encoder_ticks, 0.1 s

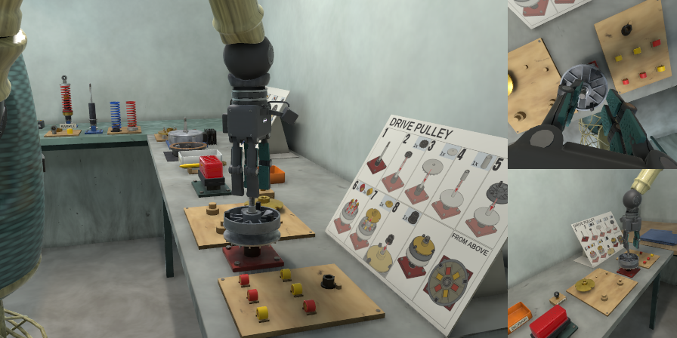R joints 161 23 11 133 -44 -38 94, 529 -235 961, 1 -1 -100, -80 -60 0, 43. Torso joints 561. Camera 122 -948 1186, 49 84 -23, 87 -50 0
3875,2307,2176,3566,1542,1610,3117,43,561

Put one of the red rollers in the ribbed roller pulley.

3908,2270,2107,3592,1575,1648,3234,29,561
